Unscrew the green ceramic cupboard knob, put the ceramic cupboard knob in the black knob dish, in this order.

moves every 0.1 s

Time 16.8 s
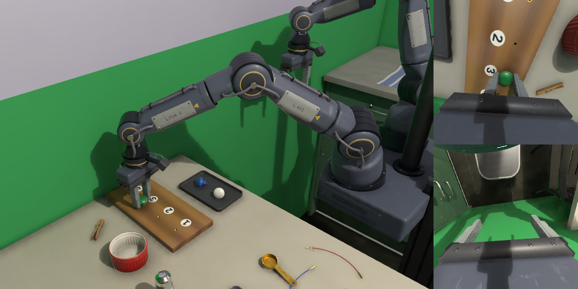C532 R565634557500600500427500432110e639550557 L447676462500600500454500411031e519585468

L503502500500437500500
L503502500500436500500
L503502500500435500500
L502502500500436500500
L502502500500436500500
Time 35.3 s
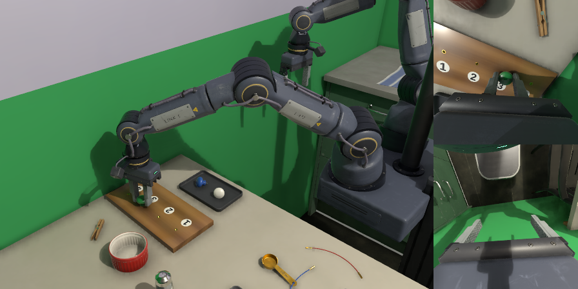C532 R565634557500600500427500432110e639550557 L448675462500600500407500536031e520586460

L501499500500436500500
L501499500500437501500e498499515
L501499500500438501500
L501499500500437501500
L501499500500437500500
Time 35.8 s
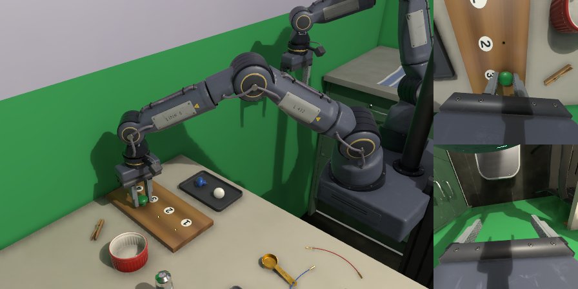C532 R565634557500600500427500432110e639550557 L448675462500600500427500431031e520585467

L501499500500437500500
L501499500500438501500
L501499500500438501500
L501499500500437501500
L501499500500437500500
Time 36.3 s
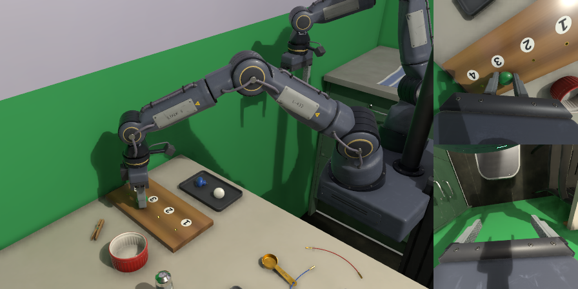C532 R565634557500600500427500432110e639550557 L448675462500600500530500405031e519585472

L501499500500436500500
L501500500500438501500
L501500500500438501500
L502500500500438501500
L502500500500436500500
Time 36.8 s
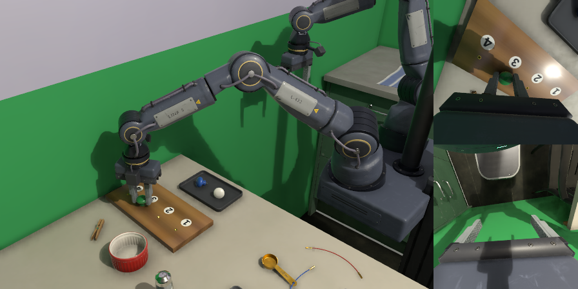C532 R565634557500600500427500432110e639550557 L448675462500600500599500487031e519587479

L502500500500437500500
L502500500500437501500
L502500500500437501500
L502500500500436500500
L502500500500441500510
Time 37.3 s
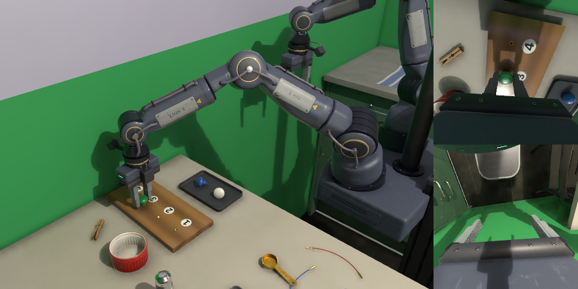C532 R565634557500600500427500432110e639550557 L448675462500600500555500583031e518589484

L502500500500461500500
hold
hold
hold
L501498500
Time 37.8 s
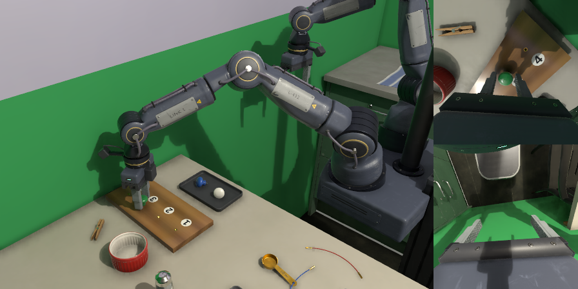C532 R565634557500600500427500432110e639550557 L448676462500600500524500597041e518590486

L501498500500504500500
L501499500500525500500
L502499500500548500500
L502498500500561500500
L501497499500562500500
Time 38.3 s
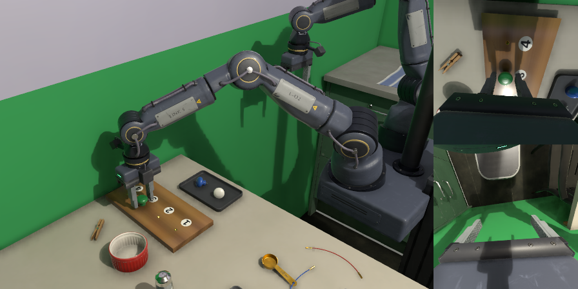C532 R565634557500600500427500432110e639550557 L448675462500600500572500569041e518588483

L501498500500562500500
L501498500500562500500e501497492
L502498500500563500500
L502499500500563500500
L501499500500562500500
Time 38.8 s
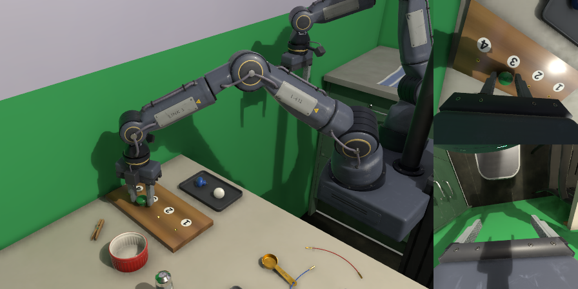C532 R565634557500600500427500432110e639549557 L448675462500600500589500455041e519586478

L501498500500563500500
L501498500500562500500
L502499500500563500500
L502499500500564500500
L502499499499563500500
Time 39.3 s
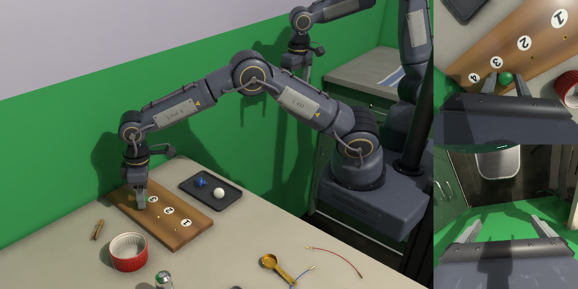C532 R565634557500600500427500432110e639549557 L448675462500600500499500400041e520585471

L501499500499563500500
L501499500500563499500
L501498500500562499500
L502499500500563500500
L501499500500563500500
